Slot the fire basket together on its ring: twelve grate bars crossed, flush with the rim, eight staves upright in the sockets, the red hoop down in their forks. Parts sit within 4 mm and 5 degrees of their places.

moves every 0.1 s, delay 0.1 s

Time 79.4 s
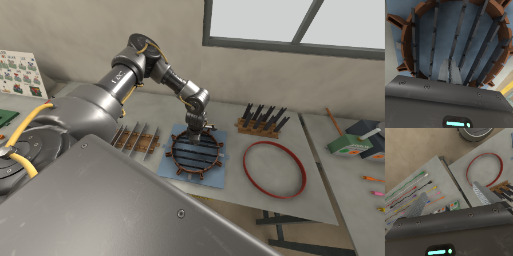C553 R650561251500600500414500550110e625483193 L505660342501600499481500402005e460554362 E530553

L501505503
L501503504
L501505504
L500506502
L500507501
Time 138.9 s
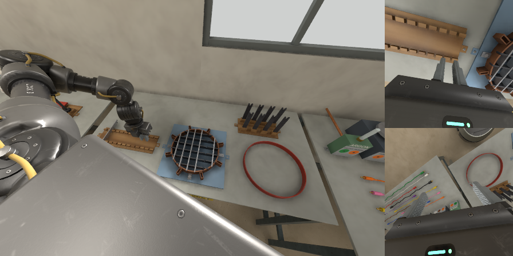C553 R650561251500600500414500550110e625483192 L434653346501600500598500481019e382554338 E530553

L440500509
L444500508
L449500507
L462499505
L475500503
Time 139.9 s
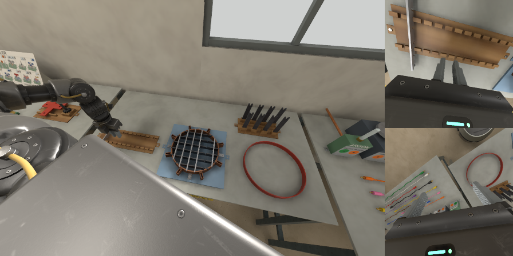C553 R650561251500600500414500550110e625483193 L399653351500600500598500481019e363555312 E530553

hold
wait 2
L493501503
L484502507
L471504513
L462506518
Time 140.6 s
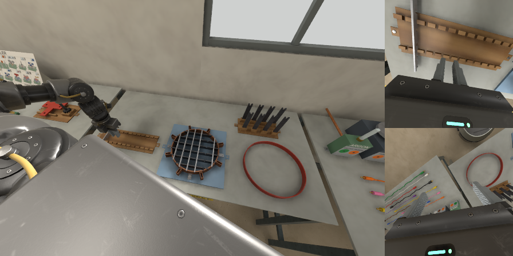C553 R650561251500600500414500550110e625483193 L396654353500600500598500481019e363555312 E530553

L454509521
L453511522
L460515518
L471518514
L484523507
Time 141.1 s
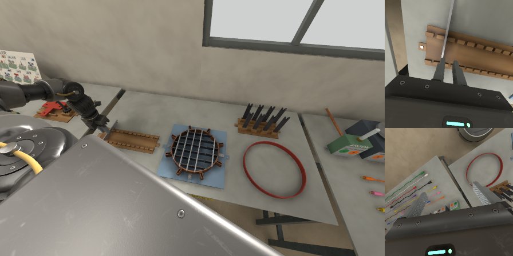C553 R650561251500600500414500550110e625483193 L376659362500600500598500481019e363554313 E530553

L494525503
L499523500
L501518500
L500510499
hold
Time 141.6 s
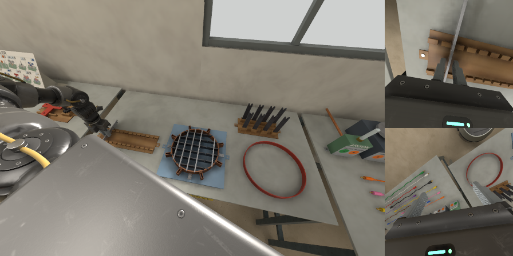C553 R650561251500600500414500550110e625483192 L373670363500600500598500481019e368556320 E530553

hold
L501499500500500500482
hold
hold
L500500500
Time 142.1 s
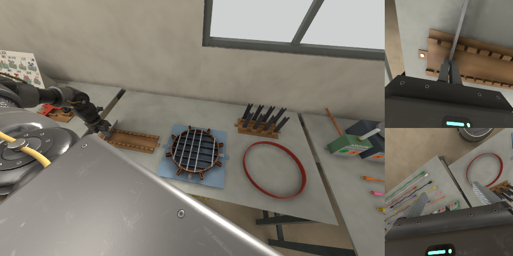C553 R650561251500600500414500550110e625483193 L373670363500600500598500481005e367556320 E530553

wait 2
L500492500
L500483500
L500472500
L502466499
L510467498
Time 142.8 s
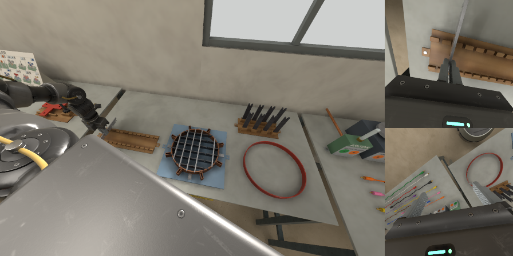C553 R650561251500600500414500550110e625483192 L373663363500600500598500481005e366555317 E530553

L521474496
L537484494
L549490491
L558495490
L559498488
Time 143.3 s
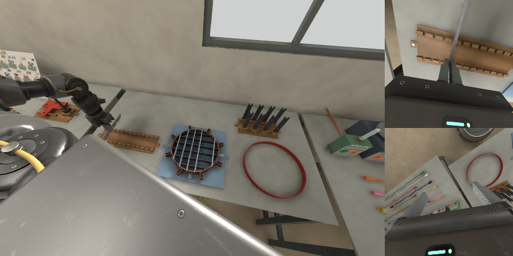C553 R650561251500600500414500550110e625483192 L388653360499600500598501481005e364553313 E530553

L561500489
L560500488
L559500488
L559499488e526502535
L560499488e532501538
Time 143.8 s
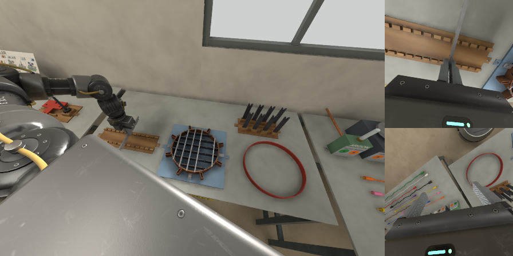C553 R650561251500600500414500550110e625483192 L417653355499600500598501481005e371555325 E530553

L561499489e538500541
L560500488
L560499489
L559499488
L559499488
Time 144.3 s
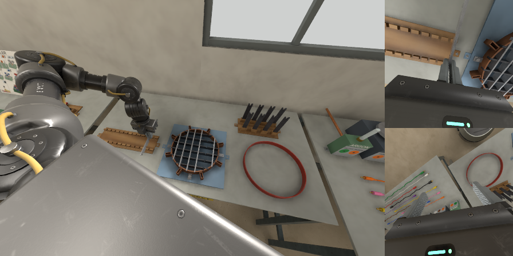C553 R650561251500600500414500550110e625483192 L446653349499600500598501481005e390556344 E530553

L559499488
L559499489e562502528
L560499489e565501524
L561499488e567503519
L559499488e566504513
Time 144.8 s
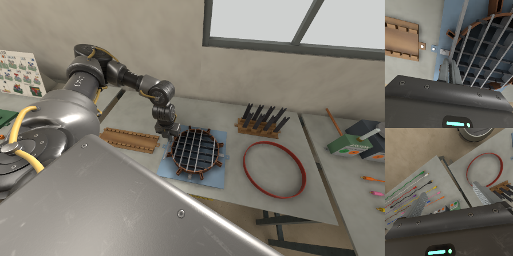C553 R650561251500600500414500550110e625483192 L475653344500600500598501481005e420558359 E530553

L559499488e566504508
L559499489e565501504
L559499488e564492501
L555500489e560490497
L550502490500500499500e552495494
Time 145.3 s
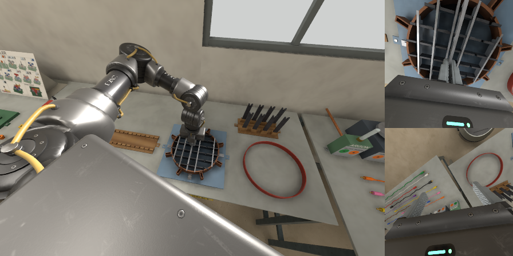C553 R650561251500600500414500550110e625483192 L504653338500600500598500481005e452559363 E530553

L538506492
L527508495
L514511498
L505513499
L500509500
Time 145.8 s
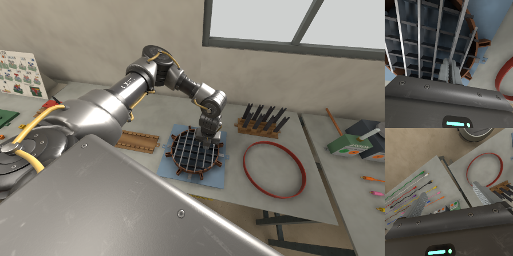C553 R650561251500600500414500550110e625483193 L518657336500600500598500481005e470560360 E530553

L499503500
hold
hold
hold
L500503499500499501500
L500507499
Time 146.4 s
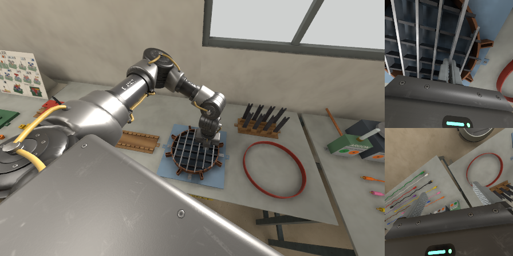C553 R650561251500600500414500550110e625483193 L518659336500600500598500481005e470562360 E530553

L500511499
L499511500
L499509500
L499507500
L501505499
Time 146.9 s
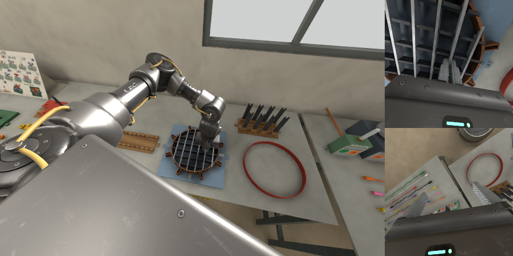C553 R650561251500600500414500550110e625483193 L518663336499600500598501482005e471565359 E530553

L503505499
L504505499
L503503500
L500501500
L497501501
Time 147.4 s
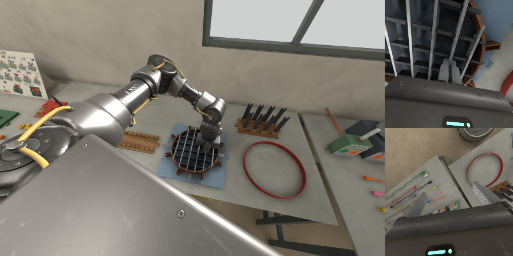C553 R650561251500600500414500550110e625483192 L519665335499600500598501482005e473566358 E530553

L497502501
L499504500
L500504500
hold
hold
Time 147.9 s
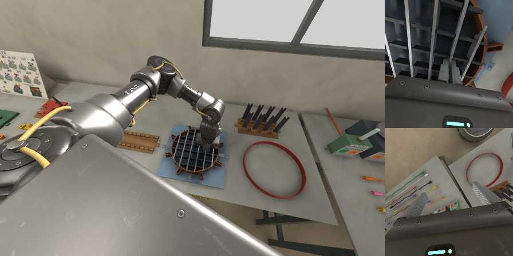C553 R650561251500600500414500550110e625483193 L518666335499600499598501482005e472567359 E530553

hold
hold
L500502500501500499513
hold
hold
hold
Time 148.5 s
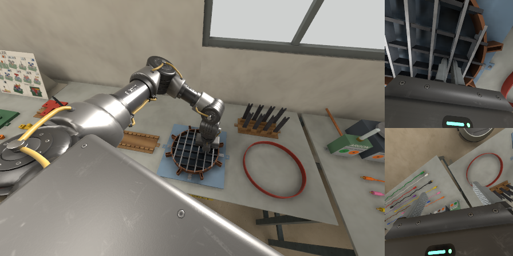C553 R650561251500600500414500550110e625483193 L519667335500600499598500482017e471568359 E530553

hold
hold
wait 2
L500493500
L500484500
L500472501
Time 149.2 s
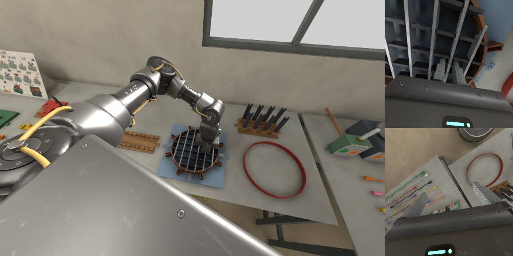C553 R650561251500600500414500550110e625483193 L518666335500600500598500482018e471567359 E530553

L499463500
L499455500500500501500
L500449500e501453503
L501446500e502445500
L500446500e499445498
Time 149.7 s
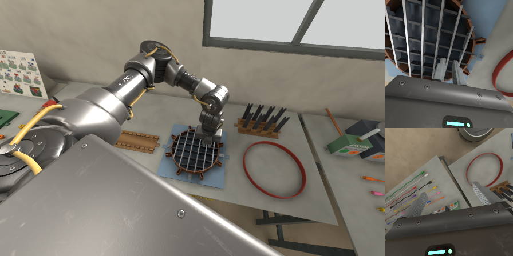C553 R650561251500600500414500550110e625483193 L518645335500600501598500482018e471547360 E530553

L500451499e497449496
L499458500e497455494
L499469500e498467494
L500479500e497482497
L501489500e498492499
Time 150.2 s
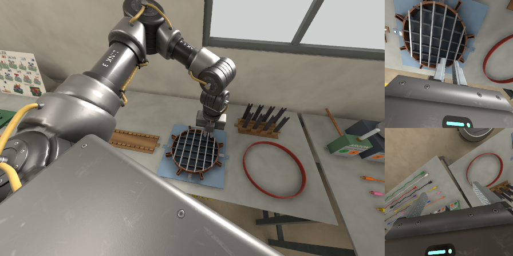C553 R650561251500600500414500550110e625483193 L518626335500600501598500482018e470530358 E530553

hold
hold
hold
B500500502
B500500507
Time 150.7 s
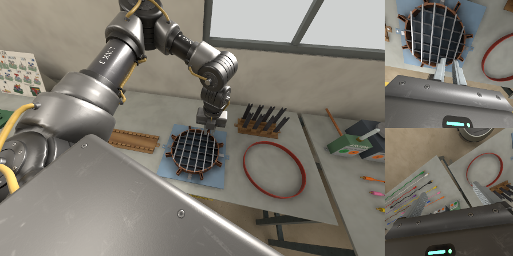C553 R650561251500600500414500550110e625483193 L519623335500600500598500482018e469529358 E530553

B500500515
B500500524
L498500501 B500500532
R499499502 B500500539
B500500546
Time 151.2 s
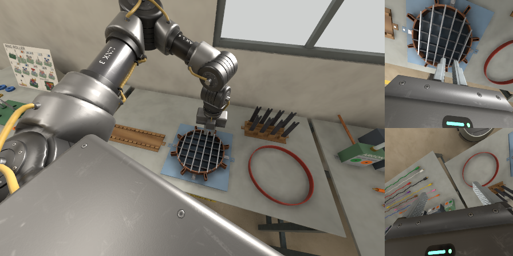C553 R650561251500600500414500550110e625483191 L518623335499600500598501482018e471529358 E530553

R499500501 B500500553
L499500500 B500500559
R499500501 B500500566
B500500570
B500500575
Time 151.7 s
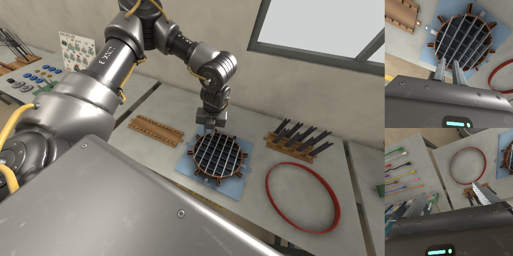C553 R650561252500600500414500550110e624483190 L518623335499600500598501482018e472529359 E530553

L499500500500499500500 B500500579
B500500582
L499500500 B500500586
B500500586
B500500587
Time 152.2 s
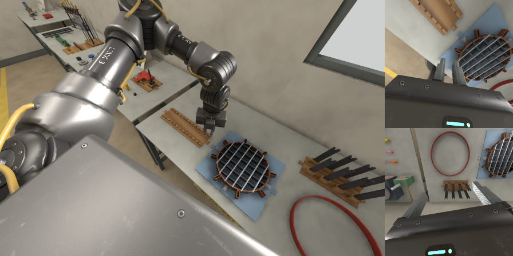C553 R650561252500600500414500550110e624483189 L518623335499600500598501483018e473529359 E530553

B500500589
B500500587
B500500586
B500500584
B500500580
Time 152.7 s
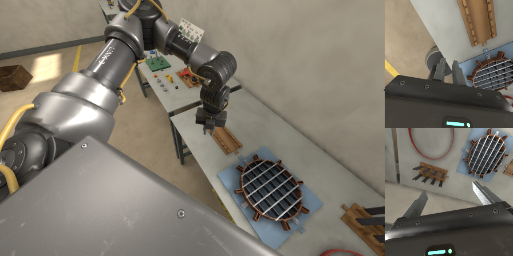C553 R650561252500600500414500550110e624483189 L518623335499600500598501483018e473529359 E530553

B500500577
B500500573
B500500568
B500500563
B500500556
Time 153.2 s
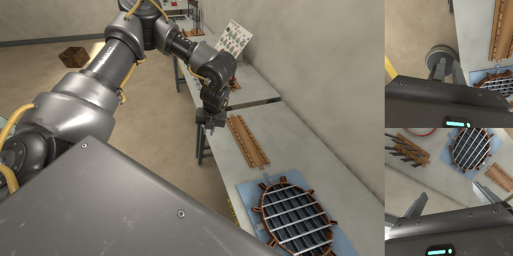C553 R650561252500600500414500550110e625483190 L518623335500600500598500483018e472529359 E530553

B500500549
R500500499 L501500499 B500500541
B500500535
B500500527
R500500498 B500500519
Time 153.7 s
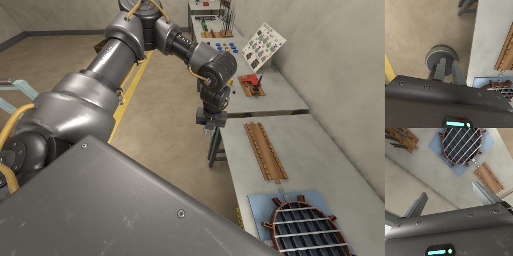C553 R650561251500600500414500550110e625483192 L518623335500600500598500483018e470529358 E530553

B500500511
R501500498 L501499499500501500500 B496500504
B485500500
B469500499
L498498497 B455500500
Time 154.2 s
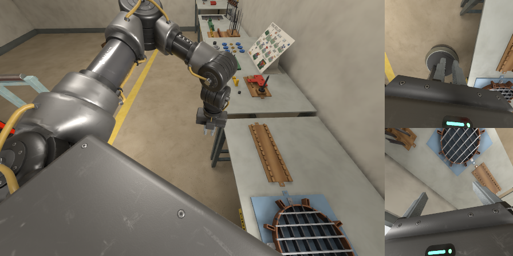C553 R650562251500600499414500550110e625483192 L518624335499600500598501482018e469529358 E530553

B449500500
B449500500
B459500500
B473500500
B490500498
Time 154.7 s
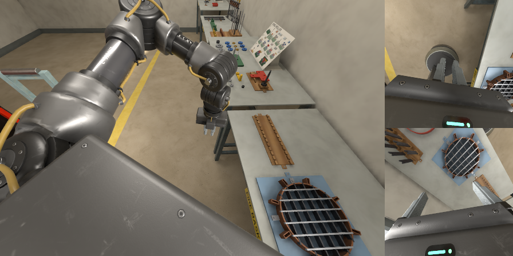C553 R650561251500600501414500550110e627484196 L519623336500600501598500482018e471529361 E530553

B499500487
B502500469
R500500499 L501500499 B501500450
R500499493 L501498495 B500500438
L502498495 B499500432
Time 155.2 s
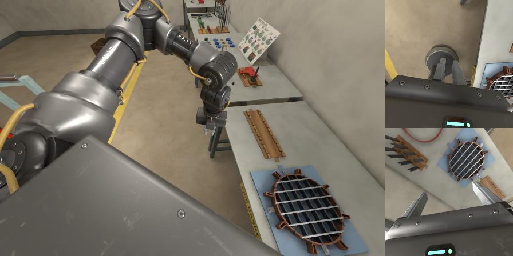C553 R650561251500600500414500550110e626483192 L519623335500600500598500482018e469529357 E530553

R501500497 B500500433
B500500437
L499501503 B500500450
B500500466
R498499500 L498499500 B500500484
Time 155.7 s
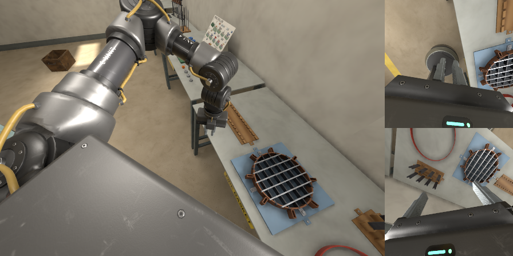C553 R650561251500600500414500550110e625483192 L519623335499600500598501482018e469529358 E530553

R499499502
L498500501
hold
hold
hold
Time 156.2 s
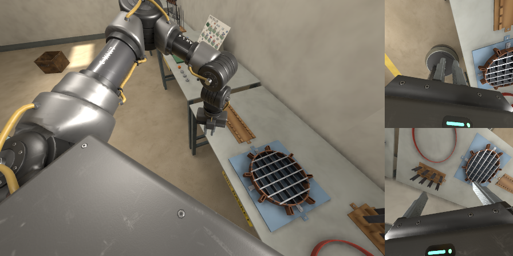C553 R650561251500600500414500550110e625483192 L519623335500600500598500482018e469529358 E530553

hold
hold
hold
E499500
E484500
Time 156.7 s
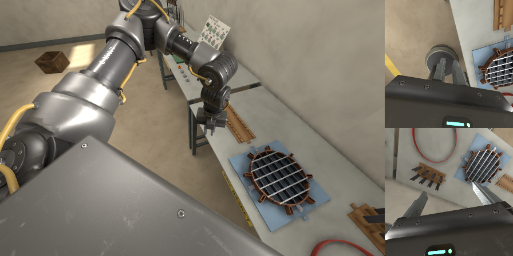C553 R650561251500600500414500550110e625483193 L518623335500600500598500482018e469529358 E530553

E456500
E420500
E390500
E373500
E375500
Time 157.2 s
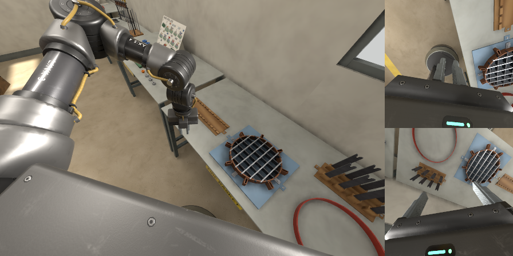C553 R636561298500600500402500520110e631483235 L484623336500600500599500514018e430529341 E511553

E394500
E427500
hold
hold
hold
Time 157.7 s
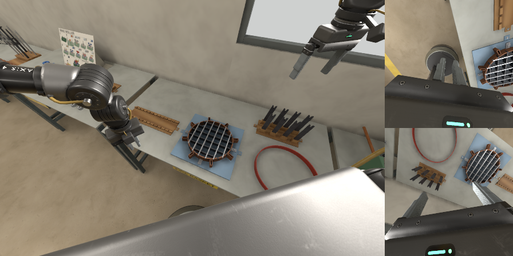C553 R593561350500600500403500475110e617483291 L441623318500600500583500556018e389529300 E486553

hold
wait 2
L493496498500499500500
L484493497500498500500
L469493494500496500500
L457496491500494500500
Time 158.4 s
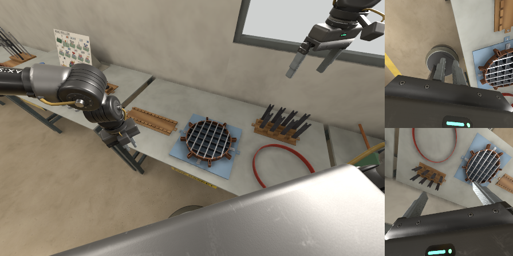C553 R592561351500600500403500474110e616483292 L437622317500600500582500558018e386528297 E485553

L446498489500493500500
L441499488500492500500
L439500488500492500500e458502457
L438500487500491500500e461501454
L439499488500492500500e465502454
